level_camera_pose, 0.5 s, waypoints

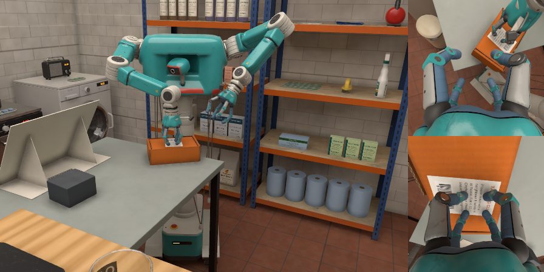R -133 539 1426, 1 100 0, -53 1 -85, 41, tips 0 -28 123, 25 0 123, 0 26 122, -28 0 123. L 59 425 1448, -54 77 -34, -82 -57 1, 70, tips 0 42 123, 41 0 123, 0 -41 123, -42 0 123. Base. Camera 1424, 1 34 94, 100 -2 0
R467635607501600500447501415041t500500500i500500500m500500500r500500500 L515606612446577466418443501070t500500500i500500500m500500500r500500500 B500500500

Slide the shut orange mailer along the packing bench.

R463625607501600501447501415043t500501500i503500501m500502501 L510616614437571469423441523070t500501500
